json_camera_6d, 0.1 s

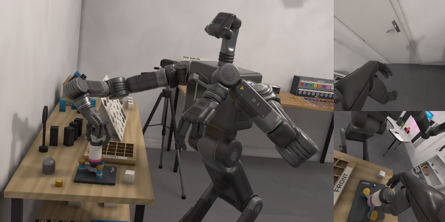R -277 116 1412, -14 95 27, 95 20 -25, 51, tips 15 13 124, 24 79 125, 7 80 125, -10 40 66, -22 39 59. L 64 93 1032, -14 95 27, 66 -11 74, 45, tips 15 -17 124, 24 -76 125, 6 -77 125, -10 -40 66, -21 -39 59. Base. Camera 690, 14 -95 -27
{"right": {"position": [-0.277, 0.116, 1.412], "rotation": [0.291, -0.221, 0.931, 0.947, 0.205, -0.248], "gripper": 0.051, "thumb": [0.015, 0.013, 0.124], "index": [0.024, 0.079, 0.125], "middle": [0.007, 0.080, 0.125], "ring": [-0.010, 0.040, 0.066], "little": [-0.022, 0.039, 0.059]}, "left": {"position": [0.064, 0.093, 1.032], "rotation": [-0.734, -0.288, 0.615, 0.663, -0.111, 0.740], "gripper": 0.045, "thumb": [0.015, -0.017, 0.124], "index": [0.024, -0.076, 0.125], "middle": [0.006, -0.077, 0.125], "ring": [-0.010, -0.040, 0.066], "little": [-0.021, -0.039, 0.059]}, "base": [0.000, 0.000, 0.000]}

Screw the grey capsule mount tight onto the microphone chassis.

{"right": {"position": [-0.277, 0.116, 1.411], "rotation": [0.292, -0.223, 0.930, 0.947, 0.203, -0.249], "gripper": 0.049, "thumb": [0.015, 0.015, 0.124], "index": [0.024, 0.078, 0.125], "middle": [0.007, 0.079, 0.125], "ring": [-0.010, 0.040, 0.066], "little": [-0.022, 0.040, 0.059]}, "left": {"position": [0.064, 0.093, 1.032], "rotation": [-0.734, -0.288, 0.615, 0.663, -0.112, 0.740], "gripper": 0.045, "thumb": [0.015, -0.017, 0.124], "index": [0.024, -0.076, 0.125], "middle": [0.006, -0.077, 0.125], "ring": [-0.010, -0.040, 0.066], "little": [-0.021, -0.039, 0.059]}, "base": [0.000, 0.000, 0.000]}
